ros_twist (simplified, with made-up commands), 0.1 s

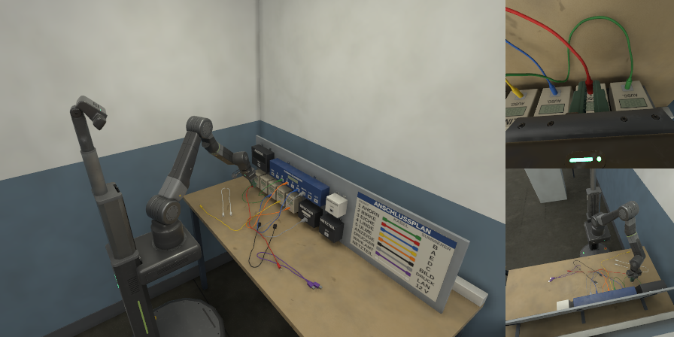R 678 153 109, 37 -1 -93, 3 100 0, 10. Base. Camera -244 -1195 1053, 50 74 -45, 82 -57 -3

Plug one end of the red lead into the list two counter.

twist: {linear: {x: 0.070, y: -0.004, z: -0.122}, angular: {x: -0.03, y: 0.02, z: -0.05}}
gripper: {position: 0.000}
cmd_vel: {linear: {x: 0.000, y: 0.000}, angular: {z: 0.00}}
